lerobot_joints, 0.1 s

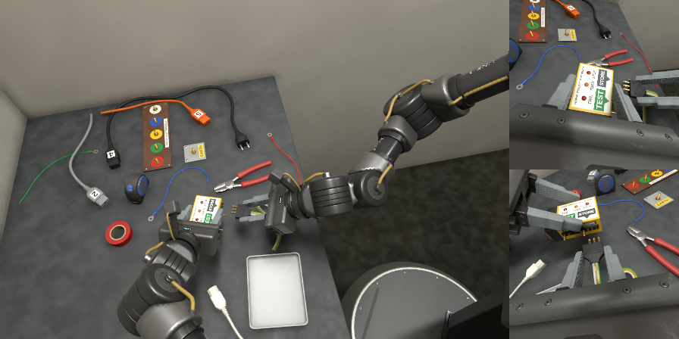R joints 38 4 -83 91 40 -66 -147, 565 75 101, 80 23 -55, 28 -96 0, 32. L joints 54 29 -55 64 -55 11 -146, 649 123 118, 23 -79 -57, -96 -28 0, 59. Torso joints 795. Base. Camera 350 375 849, 28 -46 -84, -90 -43 -7
{"right_j1.pos": 37.6, "right_j2.pos": 3.8, "right_j3.pos": -83.1, "right_j4.pos": 90.8, "right_j5.pos": 39.7, "right_j6.pos": -66.1, "right_j7.pos": -147.2, "right_grip.pos": 29, "left_j1.pos": 54.1, "left_j2.pos": 28.6, "left_j3.pos": -55.5, "left_j4.pos": 64.4, "left_j5.pos": -55.0, "left_j6.pos": 10.6, "left_j7.pos": -146.0, "left_grip.pos": 54, "t1.pos": 794.9, "forward.pos": 0.0, "left.pos": 0.0, "turn_left.pos": 0.0}

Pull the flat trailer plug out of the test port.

{"right_j1.pos": 37.2, "right_j2.pos": 2.9, "right_j3.pos": -80.7, "right_j4.pos": 88.5, "right_j5.pos": 36.5, "right_j6.pos": -64.1, "right_j7.pos": -146.0, "right_grip.pos": 0, "left_j1.pos": 54.0, "left_j2.pos": 28.7, "left_j3.pos": -55.4, "left_j4.pos": 64.5, "left_j5.pos": -55.0, "left_j6.pos": 10.6, "left_j7.pos": -146.0, "left_grip.pos": 45, "t1.pos": 795.0, "forward.pos": 0.4, "left.pos": 0.0, "turn_left.pos": 0.0}
